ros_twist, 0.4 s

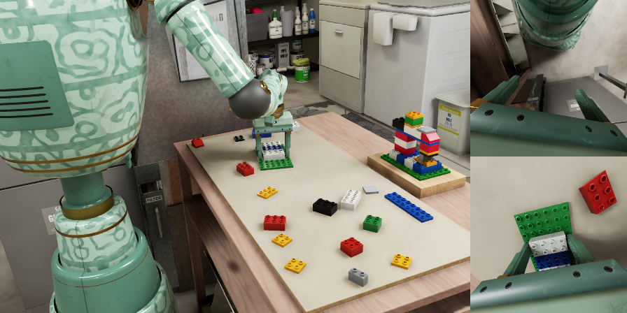R 291 -460 785, 0 1 -100, -14 99 1, 72. L 245 32 789, 0 0 -100, 0 100 0, 110. Base. Camera -903 -473 1321, 91 10 -41, 7 -99 -8

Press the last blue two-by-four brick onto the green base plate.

right_twist: {linear: {x: -0.002, y: -0.001, z: 0.024}, angular: {x: 0.00, y: 0.00, z: 0.00}}
right_gripper: {position: 0.072}
left_twist: {linear: {x: 0.000, y: 0.000, z: 0.000}, angular: {x: 0.00, y: 0.00, z: 0.00}}
left_gripper: {position: 0.110}
cmd_vel: {linear: {x: 0.000, y: 0.000}, angular: {z: 0.000}}
